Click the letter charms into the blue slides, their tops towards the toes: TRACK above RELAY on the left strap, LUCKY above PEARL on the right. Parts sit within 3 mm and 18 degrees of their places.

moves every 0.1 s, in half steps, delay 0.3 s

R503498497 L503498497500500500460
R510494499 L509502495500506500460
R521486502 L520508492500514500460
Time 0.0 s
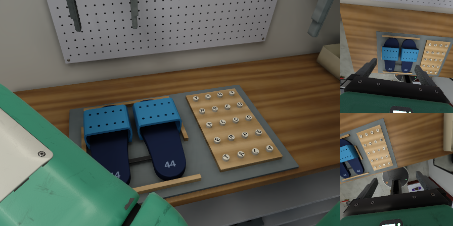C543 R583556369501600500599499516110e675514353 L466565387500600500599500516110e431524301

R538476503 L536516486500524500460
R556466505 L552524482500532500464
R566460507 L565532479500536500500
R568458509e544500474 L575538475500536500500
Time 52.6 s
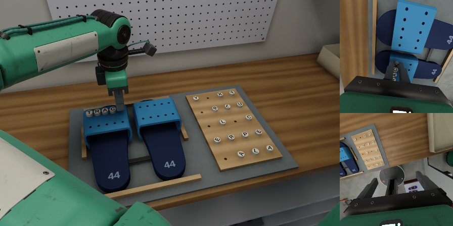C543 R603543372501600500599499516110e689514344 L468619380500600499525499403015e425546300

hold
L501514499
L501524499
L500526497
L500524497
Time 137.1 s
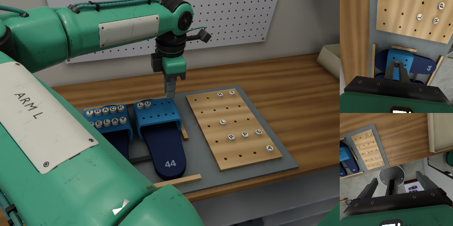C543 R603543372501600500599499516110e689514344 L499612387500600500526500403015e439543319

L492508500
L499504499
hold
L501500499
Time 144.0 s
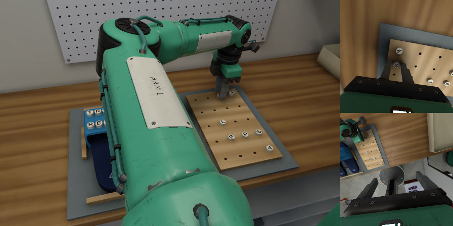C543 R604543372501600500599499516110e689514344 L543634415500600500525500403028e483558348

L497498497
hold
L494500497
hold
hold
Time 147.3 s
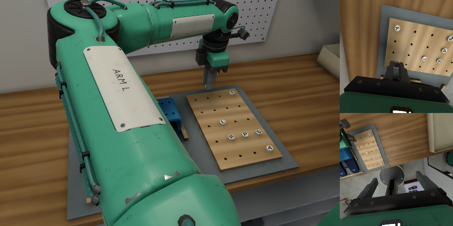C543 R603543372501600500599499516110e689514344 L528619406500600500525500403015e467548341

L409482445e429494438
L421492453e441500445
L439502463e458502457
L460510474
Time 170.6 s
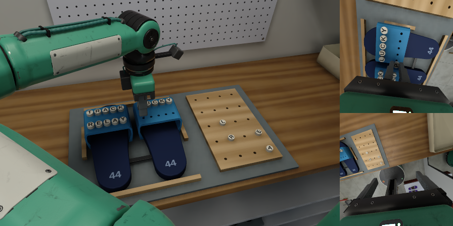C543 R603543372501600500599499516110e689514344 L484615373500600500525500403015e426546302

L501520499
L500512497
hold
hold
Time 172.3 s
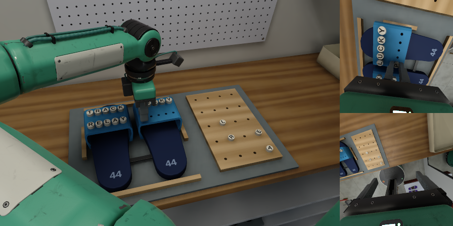C543 R603543372501600500599499516110e689514344 L484620373500600500525500403015e426547303

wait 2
L500498497
L499500496
L499502496
L500500497500500500513
hold
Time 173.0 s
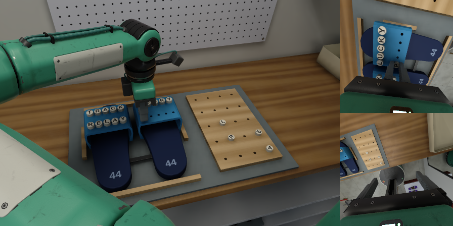C543 R603543372501600500599499516110e689514344 L484620373500600500525500403015e426547302

hold
L500500497
L500498497
L501488499
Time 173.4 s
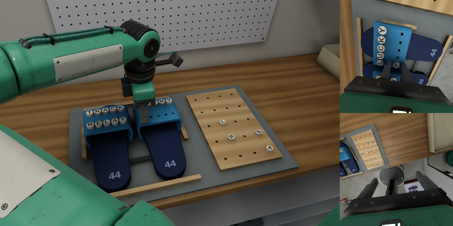C543 R603543372501600500599499516110e689514344 L484620373500600500525500403028e426547302

L504478499
L518468499501494501500
L538466497500486500500
L567476499500480500500e528484542
L589492500499476501500e540484558
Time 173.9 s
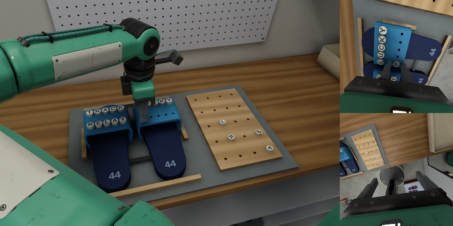C543 R603543372501600500599499516110e689514344 L484618373500600500525500403028e426547302

L602504502500476500500e547492566
L603512500500474500500e555498569
L605514499500474500500
L605518499500474500500
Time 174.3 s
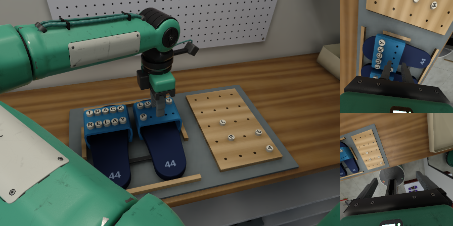C543 R603543372501600500599499516110e689514344 L496614373500600500537500407028e431543309

L603520500501474499500
L602522502501474499500e569508564
L600522500500476500500e577506563
L600524500500476500500e578512559
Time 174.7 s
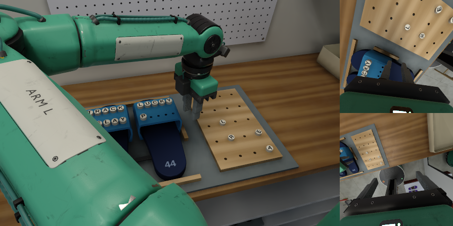C543 R603543372501600500599499516110e689514344 L521618373500600499556500417028e446544326

L602528499501474499500e578516553
L598528500501474499500
L592530500500476500500
L582530501500476500500
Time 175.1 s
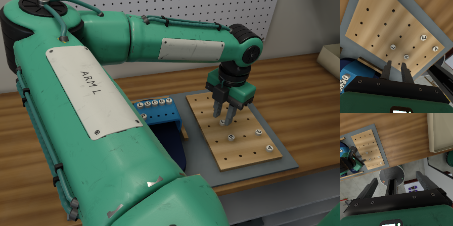C543 R603543372501600500599499516110e689514344 L540622374500600499568500427028e458545336

L564528498501480499500
L543526499501486499500
L520522498501490499500
L504516499
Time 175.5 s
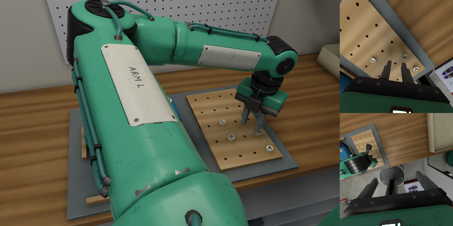C543 R604543372501600500599499516110e689514344 L561630374499600499582500442028e478551346

L499510499500496500500
L499504499500498500500
hold
hold
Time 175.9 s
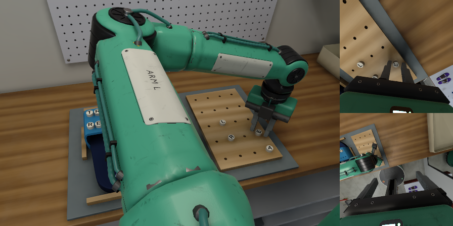C543 R604543372501600500599499516110e689514344 L565634374500600500585500447028e480553347

hold
hold
L497498497
L494500497
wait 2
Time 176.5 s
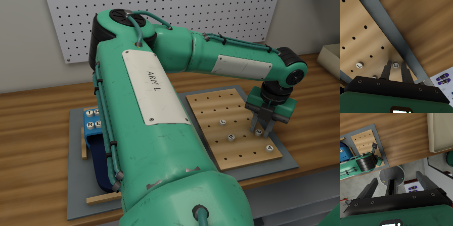C543 R604543372501600500599499516110e689514344 L565635374500600500585500448028e480553347

hold
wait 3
L500498497500500500472
hold
hold
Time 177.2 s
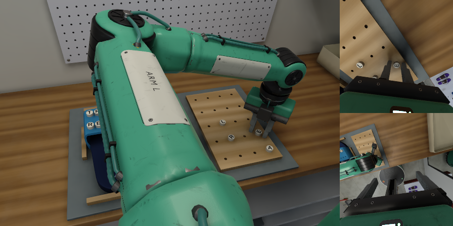C543 R604543372501600500599499516110e689514344 L565635374500600500585500448028e480554347

hold
L499492499e500494500
L497482497e499484499
L490466498500504500500
L479452498500510500500
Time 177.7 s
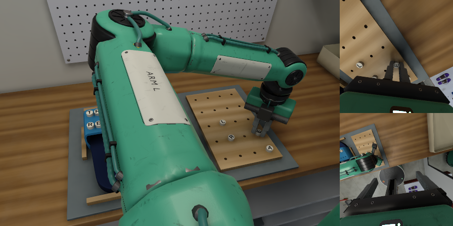C543 R604543372501600500599499516110e689513344 L565635374500600500585500448016e480553347

L455444498500518500500
L427446497500524500500
L407452499500528500500e420476460
L395458498500528500500e416476453
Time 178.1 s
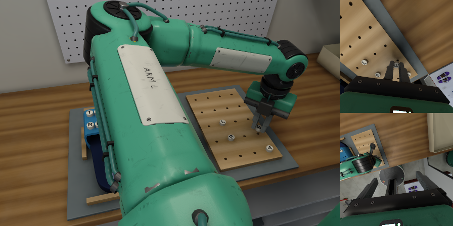C543 R604543372500600500599499516110e689514344 L563629374500600500584500445015e478549346

L391466497500528500500e416482447
L391470497500528500500
L388474499499530501500
L390478498499528501500
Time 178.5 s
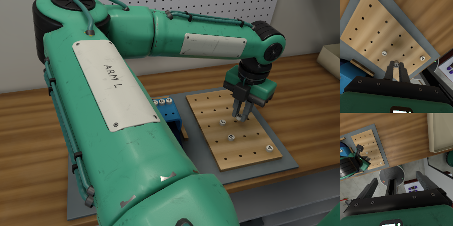C543 R603543372501600500599499516110e689514344 L543618374500600500570500429015e458543335

L388480499500528500500e433498436
L390484498500528500500e436500434
L392490498500530500500e446504438
L400498497500528500500e453510443
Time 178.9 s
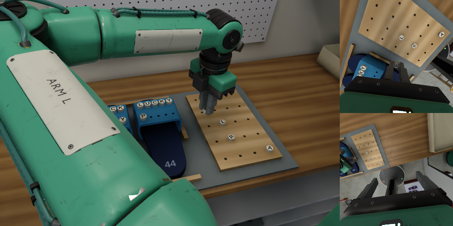C543 R603543372501600500599499516110e689514344 L522613374500600500556500417015e445543325

L414502498501526501500e465508453
L434510499500520503500
L456512500499516501500
L476512500500510500500
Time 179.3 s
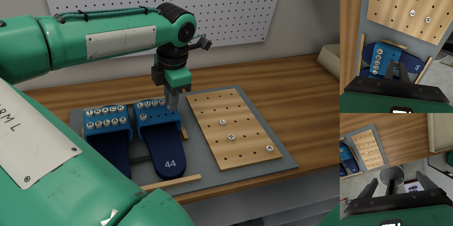C543 R603543372501600500599499516110e689514344 L497612374501600500535499407015e431543309

L490510498
L497508497501502501500
hold
hold
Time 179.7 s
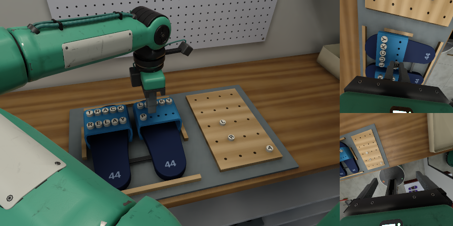C543 R603543372501600500599499516110e689514344 L489614375500600499526499403015e428545305

hold
hold
hold
L504498499
hold
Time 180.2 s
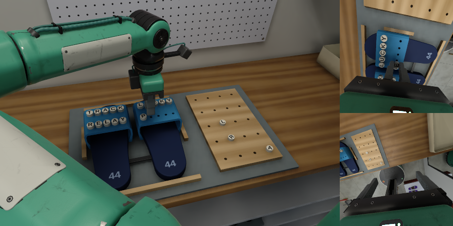C543 R603543372501600500599499516110e689514344 L488615374500600500525500403015e428546305

hold
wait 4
L500506497
L499516496
L500524497
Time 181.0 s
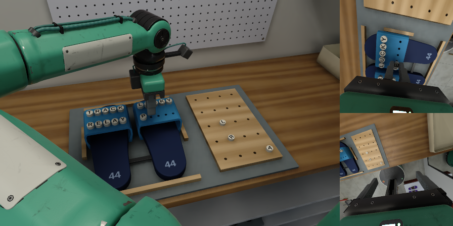C543 R603543372501600500599499516110e689514344 L489615374500600500525500403015e428546306

L500522497
L500512497
L500506497
hold
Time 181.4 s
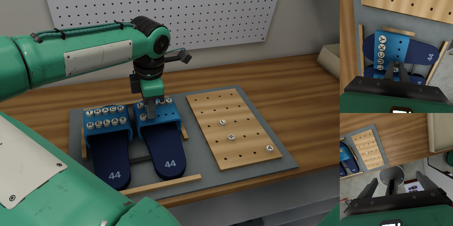C543 R603543372501600500599499516110e689514344 L489619374500600500525500403015e428547306

hold
L500512497
L500522497
L500526497
L500522497
L500508497
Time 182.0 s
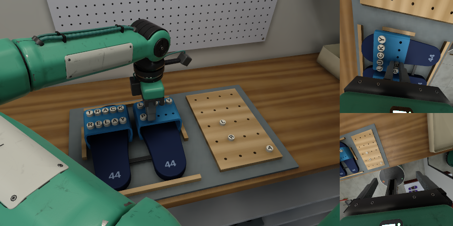C543 R603543372501600500599499516110e689514344 L489620374500600500525500403015e428548306

L500496497
L500492497
hold
hold
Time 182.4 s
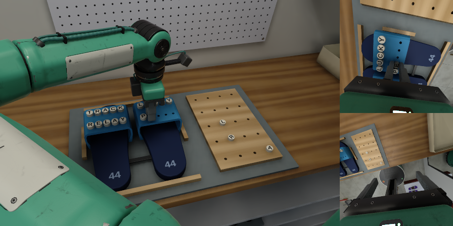C543 R603543371501600500599499516110e689514345 L489620374500600500525500403015e428548306

L500492497
hold
hold
hold
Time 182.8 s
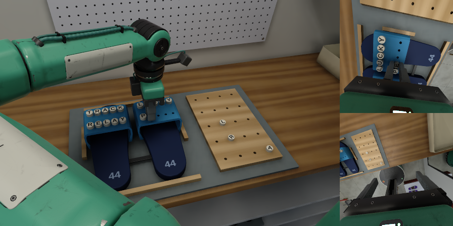C543 R603543372501600500599499516110e689514344 L489620374500600500525500403015e428548306

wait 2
L500498497
L500500497
L500502497e501494501
L500502497500500500513
hold
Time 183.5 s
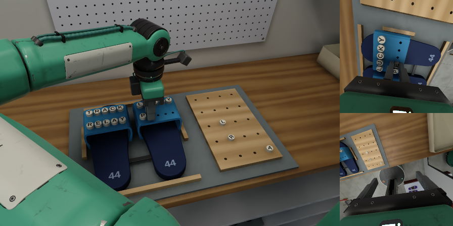C543 R603543372501600500599499516110e689514344 L489620374500600500525500403015e428548306

hold
hold
L500498497
L500488497
